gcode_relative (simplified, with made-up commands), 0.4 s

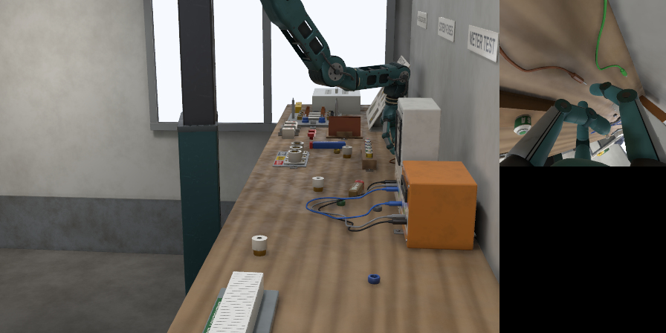R 504 138 908, 1 -50 -87, 2 -86 50, 32, tips 0 29 106, 19 11 152, -19 11 153. Base. Camera -57 -1872 1398, 4 97 -25, 100 -5 -2

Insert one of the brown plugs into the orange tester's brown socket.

G91 G1 X1.9 Y-0.4 Z-8.1 A0.0 B0.0 C-4.4 S31.9
